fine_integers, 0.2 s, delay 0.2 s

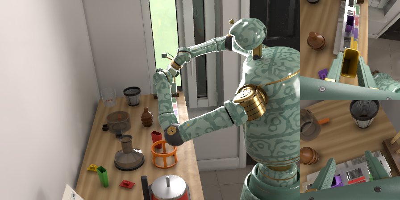R 672 -220 177, 62 18 -76, 28 -96 1, 59. L 550 9 211, 22 -61 -76, -95 -32 -1, 27. Base. Camera -113 1489 1040, 41 -79 -46, -91 -41 -10
67241,-22016,17727,-28347,-4153,-10441,5919,55006,870,21107,21320,-15304,7937,2732,0,0,0

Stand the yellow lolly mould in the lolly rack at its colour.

67233,-21994,17742,-28350,-4156,-10443,5919,55586,-4075,18615,21776,-14873,8069,2408,2,0,1
